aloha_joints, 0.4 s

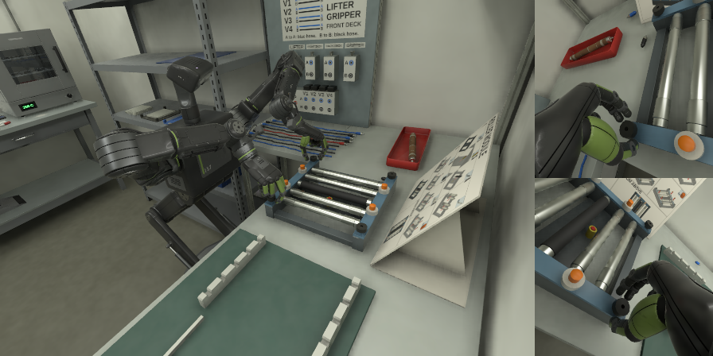R joints 129 33 -107 125 -98 76 -88, 413 -77 72, 0 -1 -100, 100 0 0, 33, tips 15 23 125, 24 71 126, 6 71 125, -10 40 66, -21 39 60. L joints 142 38 -124 126 90 -86 116, 414 197 73, 0 0 -100, -77 -64 0, 33, tips 15 -23 124, 24 -71 126, 7 -71 125, -10 -40 66, -21 -39 60. Torso joints 256. Base. Camera 837 -600 552, -54 66 -52, 81 58 -11
[2.474, 0.660, -2.163, 2.192, 1.568, -1.506, 2.033, 0.35, 0.015, -0.023, 0.124, 0.024, -0.071, 0.126, 0.007, -0.071, 0.125, -0.010, -0.040, 0.066, -0.021, -0.039, 0.060, 2.253, 0.571, -1.873, 2.180, -1.709, 1.329, -1.529, 0.34, 0.015, 0.023, 0.125, 0.024, 0.071, 0.126, 0.006, 0.071, 0.125, -0.010, 0.040, 0.066, -0.021, 0.039, 0.060, 0.256, 0.000, 0.000, 0.000]

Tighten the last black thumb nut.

[2.442, 0.480, -2.191, 2.011, 1.799, -1.675, 2.418, 0.35, 0.016, -0.022, 0.124, 0.024, -0.070, 0.126, 0.007, -0.071, 0.125, -0.010, -0.040, 0.066, -0.021, -0.039, 0.060, 2.135, 0.787, -1.797, 2.153, -1.598, 1.028, -2.325, 0.34, 0.015, 0.023, 0.125, 0.024, 0.071, 0.126, 0.006, 0.071, 0.126, -0.010, 0.040, 0.066, -0.021, 0.039, 0.059, 0.254, 0.000, 0.000, 0.000]
